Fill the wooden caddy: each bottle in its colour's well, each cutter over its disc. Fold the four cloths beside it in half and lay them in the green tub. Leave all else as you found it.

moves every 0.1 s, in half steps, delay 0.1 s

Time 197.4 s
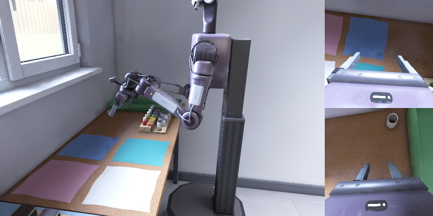C519 R443629630462592508521500598055e553601631 L440606542451587508515499599110e541602508

R428508550
R428508550
R430508550
R429508552
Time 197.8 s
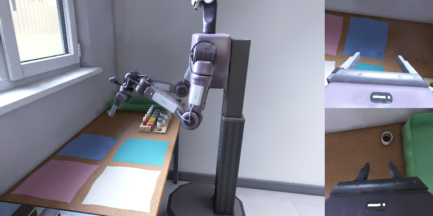C519 R426632641462592508521500598055e539596629 L440606543451587508515499599110e541602508

R427508552
R430506548
R447504538
R466502528
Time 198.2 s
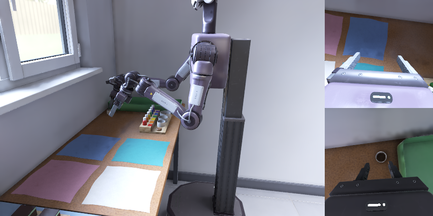C519 R411634651462592508521500598055e523586631 L440606543451587508515499599110e541602508

R484498516
hold
hold
hold
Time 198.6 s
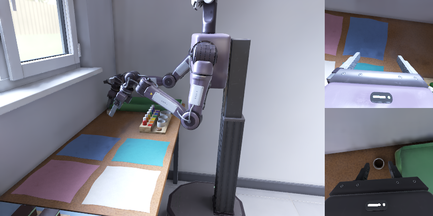C519 R407634654462592509521500598055e518582633 L440606543451587508515499599110e541602508

R500508500
R496518502
R494526501
R494532501
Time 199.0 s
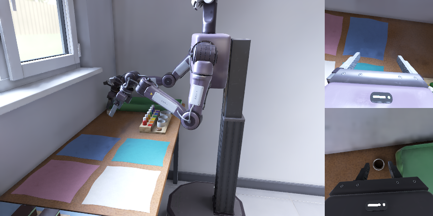C519 R406637654462592509521499598055e517581633 L440606543451587508515499599110e541602508

R498536500
R502532498
R504526498
R504518498
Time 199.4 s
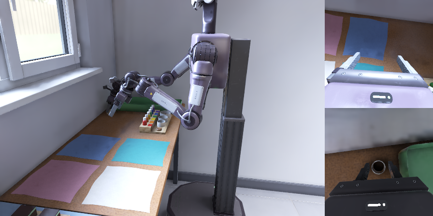C519 R405645655462592509521499598055e515579634 L440606543451587508515499599110e541602508

hold
R502500500
hold
hold
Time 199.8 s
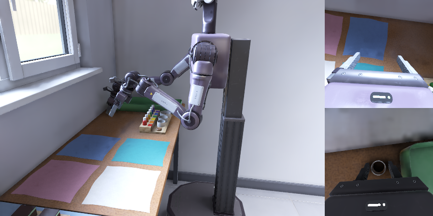C519 R405648655462592509521500598055e514578634 L440606543451587508515499599110e541602508

R504496498
hold
R504498498500500500497
hold
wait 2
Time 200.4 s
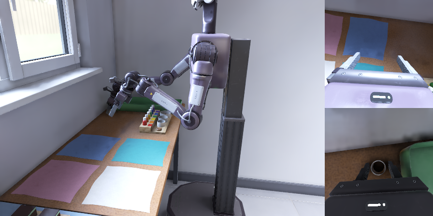C519 R405648655462592509521499598055e514578634 L440606543451587508515499599110e541602508

hold
R504496498500500500497
hold
R504498498500500500497
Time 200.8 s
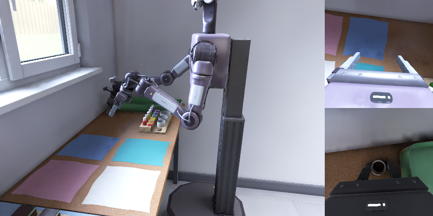C519 R405647655462592509521500598049e514578634 L440606543451587508515499599110e541602508

hold
R502498500500500500497
hold
R504496500500500500497
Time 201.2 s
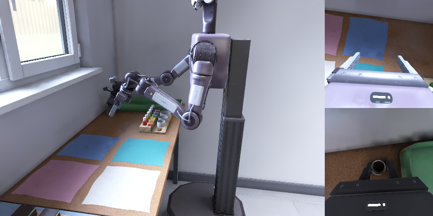C519 R405648654462592509521500598043e514578634 L440606543451587508515499599110e541602508

hold
R504498498500500502497
hold
R502498498500500500497
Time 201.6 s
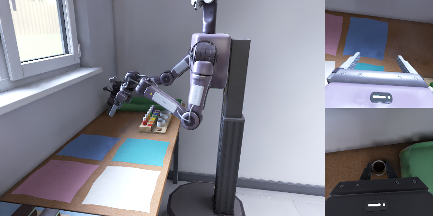C519 R405647655462592509521500598040e514578634 L440606543451587508515499599110e541602508

R502496498500500500497
R502496498500500500497
R504498500500500500497
hold
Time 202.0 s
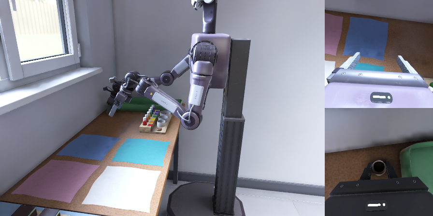C519 R405647654462592508521500598039e514578634 L440606543451587508515499599110e541602508

hold
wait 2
R504496498
hold
hold
